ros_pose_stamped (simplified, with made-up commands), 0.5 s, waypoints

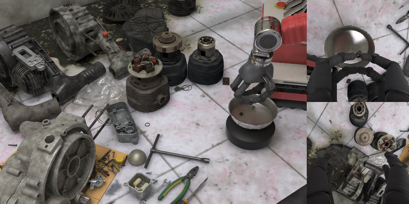R 649 69 380, 0 0 -100, 0 100 0, 126, tips 18 -74 147, 18 74 147, -18 74 147, -18 -74 147. L 293 375 149, 12 -1 -99, 89 45 10, 9, tips 18 12 131, 18 -12 130, -18 -6 130, -18 6 130. Camera 323 1268 916, 22 -72 -66, -97 -24 -7
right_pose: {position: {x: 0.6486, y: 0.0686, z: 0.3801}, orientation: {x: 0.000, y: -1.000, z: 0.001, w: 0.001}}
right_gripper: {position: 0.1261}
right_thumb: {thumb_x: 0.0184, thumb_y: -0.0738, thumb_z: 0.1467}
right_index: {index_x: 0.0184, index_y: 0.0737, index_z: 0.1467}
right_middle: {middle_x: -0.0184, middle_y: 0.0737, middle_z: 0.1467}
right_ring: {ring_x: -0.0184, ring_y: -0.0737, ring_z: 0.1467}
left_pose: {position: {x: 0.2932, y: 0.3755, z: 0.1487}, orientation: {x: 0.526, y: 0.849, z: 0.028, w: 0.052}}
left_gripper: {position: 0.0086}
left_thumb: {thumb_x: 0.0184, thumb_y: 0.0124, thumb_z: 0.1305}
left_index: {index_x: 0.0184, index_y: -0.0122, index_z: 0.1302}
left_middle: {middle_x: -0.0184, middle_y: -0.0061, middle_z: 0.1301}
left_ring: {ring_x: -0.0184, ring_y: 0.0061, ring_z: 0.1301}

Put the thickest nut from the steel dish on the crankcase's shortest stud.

left_pose: {position: {x: 0.3370, y: 0.3793, z: 0.1870}, orientation: {x: 0.740, y: 0.666, z: 0.096, w: 0.017}}
left_gripper: {position: 0.0000}
left_thumb: {thumb_x: 0.0184, thumb_y: 0.0100, thumb_z: 0.1293}
left_index: {index_x: 0.0184, index_y: -0.0082, index_z: 0.1283}
left_middle: {middle_x: -0.0184, middle_y: -0.0021, middle_z: 0.1279}
left_ring: {ring_x: -0.0184, ring_y: 0.0022, ring_z: 0.1280}
